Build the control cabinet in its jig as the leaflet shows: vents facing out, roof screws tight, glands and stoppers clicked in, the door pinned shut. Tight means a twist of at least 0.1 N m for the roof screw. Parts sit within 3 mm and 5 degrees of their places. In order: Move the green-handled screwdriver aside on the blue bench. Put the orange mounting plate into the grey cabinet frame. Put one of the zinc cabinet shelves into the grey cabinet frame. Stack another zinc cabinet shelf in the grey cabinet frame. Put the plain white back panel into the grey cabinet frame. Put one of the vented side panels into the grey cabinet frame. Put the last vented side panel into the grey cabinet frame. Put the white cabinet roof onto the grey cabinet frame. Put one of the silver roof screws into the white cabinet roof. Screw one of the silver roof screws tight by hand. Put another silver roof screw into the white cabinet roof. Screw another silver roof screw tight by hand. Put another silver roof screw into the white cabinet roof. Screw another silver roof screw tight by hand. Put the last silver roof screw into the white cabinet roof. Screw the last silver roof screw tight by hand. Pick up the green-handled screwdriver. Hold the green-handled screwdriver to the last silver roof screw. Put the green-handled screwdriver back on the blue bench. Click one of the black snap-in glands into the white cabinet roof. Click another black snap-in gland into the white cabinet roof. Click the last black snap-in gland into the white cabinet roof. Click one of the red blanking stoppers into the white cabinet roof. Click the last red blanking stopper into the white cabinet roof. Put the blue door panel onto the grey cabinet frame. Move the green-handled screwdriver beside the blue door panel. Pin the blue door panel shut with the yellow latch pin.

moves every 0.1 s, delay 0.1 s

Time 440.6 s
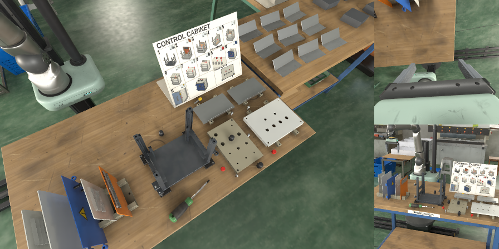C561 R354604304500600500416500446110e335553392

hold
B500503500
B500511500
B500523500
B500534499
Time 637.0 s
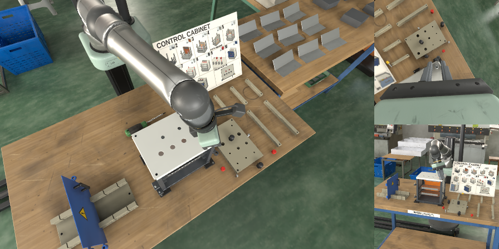C561 R525629308537593506514500401022e444583373

R501500500500500500500
hold
hold
R500500500500505500500
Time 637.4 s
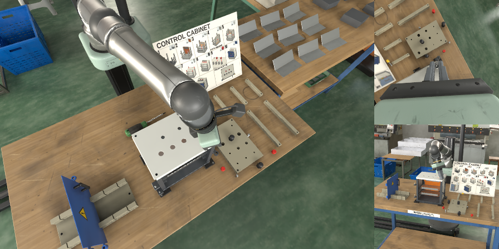C561 R525629308537593505515500401010e445584374

R500500499500514500500
R500500499500521500500
R500500499500525500500
R500500499500528500500
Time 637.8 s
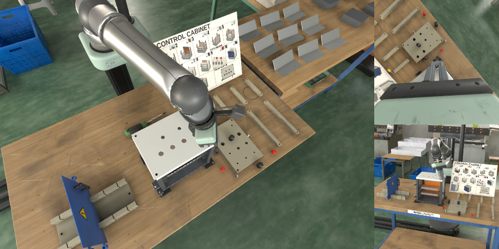C561 R525629308538593496491500400010e441576375

R499501498500530500500
R499501498500531500500e503483513
R499501499500532500500
R499501499501534500500
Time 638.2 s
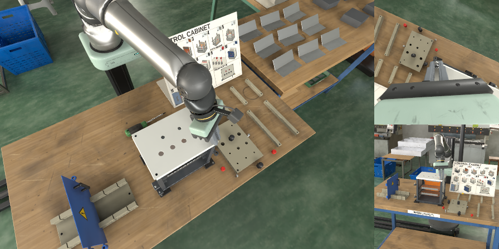C561 R525629307532592480447500415010e440567380

R499501499501535501500
R498501499501535501500
R498501499500534500500
R498501499500533500500
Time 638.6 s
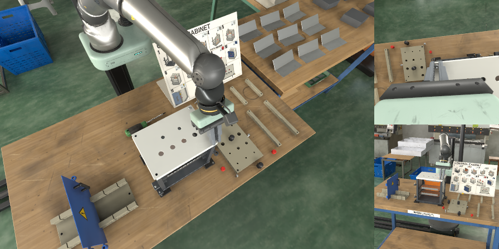C561 R524629306517593467411500454010e448564387

R498501500500532500500
R498501500500530500500
R498501500500529500500
R498501500500526500500
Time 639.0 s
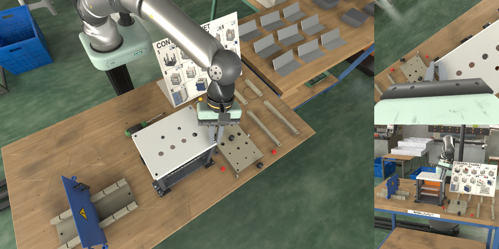C561 R523629306500593462400500500010e457569391

R498500500500523500500
R499500500500517500500
R499500500500508500500
hold
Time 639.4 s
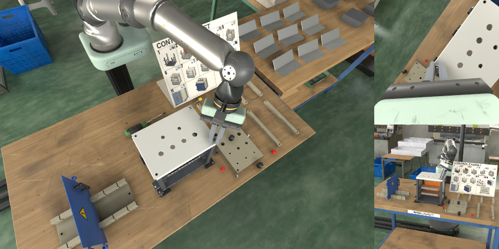C561 R523629306489593464405500530010e464581390

hold
R500501500500500500514
R500501500500500500507
R500500500
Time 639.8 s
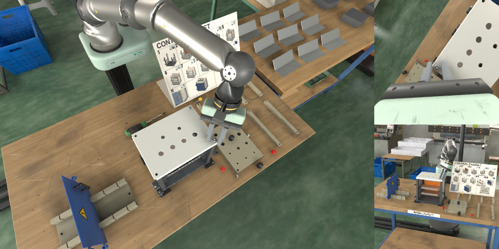C561 R523630306488593464405500531023e464581390

hold
R500499499501493500505
R501499499501481500500
R501499500500471500500
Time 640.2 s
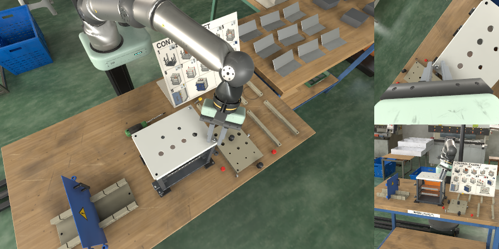C561 R523630306493593464402500518022e462576391

R502499501500465500500
R502499500500462500500e472474493
R502499500500460499500
R502498501500458499500
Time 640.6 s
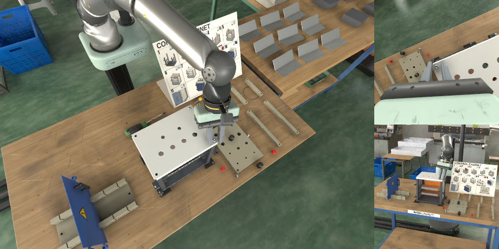C561 R524629306511593464405500469022e454566390

R503500502500456500500
R502501502500456500500
R501501501500457500500
R501500501501459500500
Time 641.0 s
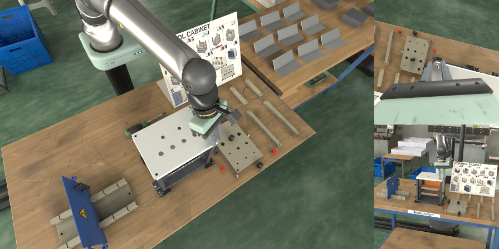C561 R524629307533593481451499413022e441566381

R501501502501461500500
R500501502500464500500
R500501502500467500500
R501502501500476500500
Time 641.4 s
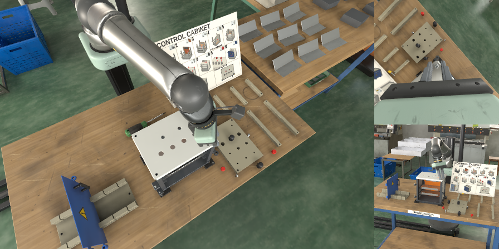C561 R525629308537593502505500400022e442579374

R501502501500489500500
R500499501500497500479
R500500500500500500500
hold
